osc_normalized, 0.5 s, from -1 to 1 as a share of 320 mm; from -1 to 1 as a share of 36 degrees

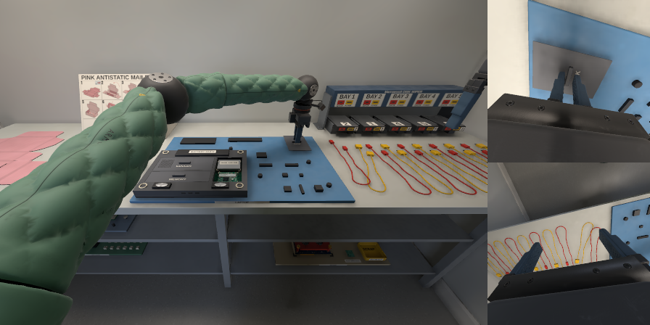R 525 -511 1104, 0 0 -100, 0 100 0, 110. L 876 -234 891, 0 0 -100, -100 0 0, 17. Head 0 33. Camera 150 -6 1256, 83 0 -56, 0 -100 -1

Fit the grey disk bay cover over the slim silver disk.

[-0.002, -0.001, 0.001, 0.000, 0.000, 0.000, -1.00, -0.001, -0.002, -0.020, 0.000, 0.000, 0.000, 1.00, 0.000, 0.000]
